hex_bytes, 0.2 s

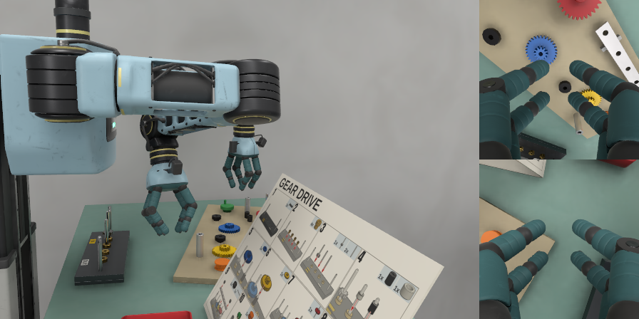R -132 291 806, 17 93 -33, -89 0 -46, 24, tips 19 -20 131, 19 20 131, -19 20 131, -19 -20 131. L 16 265 1111, 0 100 -1, 71 -1 -70, 18, tips 19 17 131, 19 -17 131, -19 -18 131, -19 18 131. Base. Camera 424, 1 17 98, 100 -3 0

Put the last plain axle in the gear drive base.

800800800800800800C8A800800800800800800800800800800800800A6972B845800800800D5C800800800800800800800800800800800800800800800
